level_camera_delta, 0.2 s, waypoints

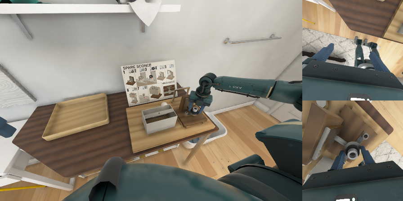R 269 463 415, 0 100 1, 92 0 -40, 50. L -365 193 95, 0 100 0, 95 0 31, 110. Base. Camera 571, 0 68 73, 100 0 0

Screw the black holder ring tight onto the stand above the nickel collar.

R500500500500497500500 L501500500 B499500500
